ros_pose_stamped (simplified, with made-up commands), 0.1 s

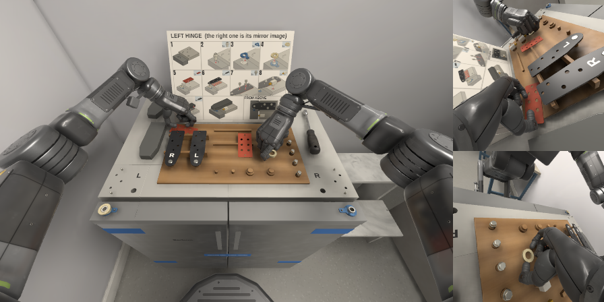R 509 -144 8, 0 -1 -100, -71 70 0, 20, tips 16 23 107, 17 71 107, 6 43 74, -10 40 66, -22 39 59. L 629 163 15, 0 0 -100, -3 100 0, 16, tips 17 -25 107, 17 -69 108, 6 -44 74, -10 -40 66, -22 -39 60. Base. Head 0 43. Camera 131 0 465, 65 0 -76, 0 -100 0
right_pose: {position: {x: 0.5085, y: -0.1437, z: 0.0080}, orientation: {x: 0.386, y: -0.923, z: 0.002, w: 0.003}}
right_gripper: {position: 0.0198}
right_thumb: {thumb_x: 0.0165, thumb_y: 0.0226, thumb_z: 0.1067}
right_index: {index_x: 0.0167, index_y: 0.0715, index_z: 0.1075}
right_middle: {middle_x: 0.0061, middle_y: 0.0435, middle_z: 0.0739}
right_ring: {ring_x: -0.0096, ring_y: 0.0400, ring_z: 0.0658}
right_little: {little_x: -0.0215, little_y: 0.0391, little_z: 0.0595}
left_pose: {position: {x: 0.6290, y: 0.1634, z: 0.0147}, orientation: {x: -0.016, y: 1.000, z: -0.002, w: 0.001}}
left_gripper: {position: 0.0163}
left_thumb: {thumb_x: 0.0169, thumb_y: -0.0248, thumb_z: 0.1066}
left_index: {index_x: 0.0170, index_y: -0.0685, index_z: 0.1077}
left_middle: {middle_x: 0.0064, middle_y: -0.0436, middle_z: 0.0742}
left_ring: {ring_x: -0.0099, ring_y: -0.0400, ring_z: 0.0663}
left_little: {little_x: -0.0217, little_y: -0.0391, little_z: 0.0601}
base: {forward: 0.0000, left: 0.0000, turn_left: 0.000}
head: {pan: 0.001, tilt: 0.751}

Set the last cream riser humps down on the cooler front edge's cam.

right_pose: {position: {x: 0.5084, y: -0.1437, z: 0.0080}, orientation: {x: 0.386, y: -0.923, z: 0.002, w: 0.003}}
right_gripper: {position: 0.0126}
right_thumb: {thumb_x: 0.0175, thumb_y: 0.0276, thumb_z: 0.1067}
right_index: {index_x: 0.0177, index_y: 0.0665, index_z: 0.1075}
right_middle: {middle_x: 0.0062, middle_y: 0.0434, middle_z: 0.0734}
right_little: {little_x: -0.0214, little_y: 0.0392, little_z: 0.0595}
left_pose: {position: {x: 0.6289, y: 0.1634, z: 0.0144}, orientation: {x: -0.016, y: 1.000, z: -0.002, w: 0.001}}
left_gripper: {position: 0.0164}
left_thumb: {thumb_x: 0.0168, thumb_y: -0.0249, thumb_z: 0.1070}
left_index: {index_x: 0.0168, index_y: -0.0683, index_z: 0.1076}
left_middle: {middle_x: 0.0064, middle_y: -0.0436, middle_z: 0.0743}
left_ring: {ring_x: -0.0100, ring_y: -0.0401, ring_z: 0.0665}
left_little: {little_x: -0.0213, little_y: -0.0391, little_z: 0.0604}
